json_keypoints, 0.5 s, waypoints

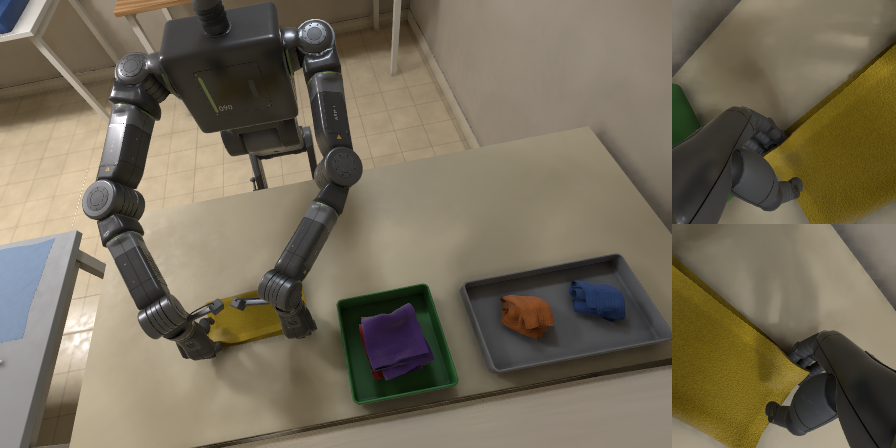R 581 -175 35, -51 -8 -86, 85 13 -51, 34, tips 15 22 124, 21 71 125, 4 71 125, -13 71 121, -28 73 109. L 571 47 35, -51 0 -86, -86 -1 51, 34, tips 15 -23 124, 21 -71 125, 4 -71 125, -12 -71 122, -28 -74 109. Base. Camera 824 210 910, -50 -2 -87, 14 99 -10
{"right": {"points": [642.4, -165.4, 137.5, 558.5, -178.3, 48.4, 604.2, -171.5, 20.7], "thumb": [15.2, 22.4, 124.1], "index": [20.9, 71.1, 125.3], "middle": [3.9, 71.4, 125.0], "ring": [-12.7, 71.4, 121.5], "little": [-27.9, 73.2, 109.1]}, "left": {"points": [631.8, 46.5, 138.1, 547.7, 46.4, 48.4, 594.1, 46.8, 21.1], "thumb": [15.3, -22.5, 124.4], "index": [20.5, -71.2, 125.1], "middle": [3.8, -71.4, 124.9], "ring": [-12.4, -71.3, 121.9], "little": [-27.9, -73.7, 109.4]}, "base": [0.0, 0.0, 0.000]}

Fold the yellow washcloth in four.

{"right": {"points": [666.0, -168.2, 162.4, 609.1, -177.2, 53.7, 660.7, -169.5, 39.5], "thumb": [15.1, 21.9, 124.1], "index": [20.8, 71.0, 125.4], "middle": [3.8, 72.0, 125.1], "ring": [-12.8, 71.4, 121.4], "little": [-27.8, 73.3, 109.1]}, "left": {"points": [652.6, 50.8, 161.6, 595.2, 50.2, 52.8, 647.2, 50.9, 38.8], "thumb": [15.2, -22.2, 124.2], "index": [20.6, -71.5, 125.0], "middle": [4.1, -71.8, 125.1], "ring": [-12.4, -70.9, 121.6], "little": [-28.2, -73.1, 109.7]}}
